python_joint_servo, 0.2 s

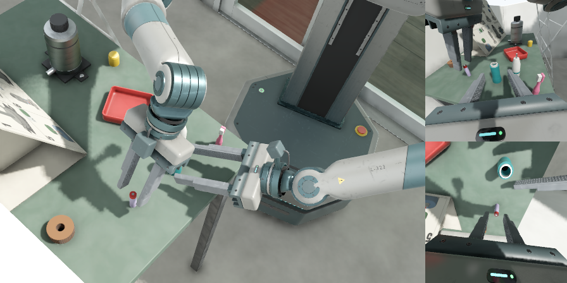R joints 62 36 -53 89 -134 96 -123, 761 -313 63, 37 -13 -92, 34 94 0, 42. L joints 85 5 -122 72 32 21 -125, 650 -246 43, 4 -93 -36, -100 -4 0, 66. Torso joints 648. Camera 1134 -122 933, -53 -9 -84, -37 92 13
right.servo_j([1.086, 0.628, -0.925, 1.546, -2.345, 1.667, -2.139])
right.gripper.move(0.042)
left.servo_j([1.489, 0.086, -2.122, 1.263, 0.555, 0.370, -2.187])
left.gripper.move(0.066)
torso.move(0.648)

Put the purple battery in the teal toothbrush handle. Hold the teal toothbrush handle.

right.servo_j([1.075, 0.629, -0.928, 1.541, -2.352, 1.651, -2.140])
left.servo_j([1.458, 0.007, -2.123, 1.167, 0.553, 0.376, -2.170])
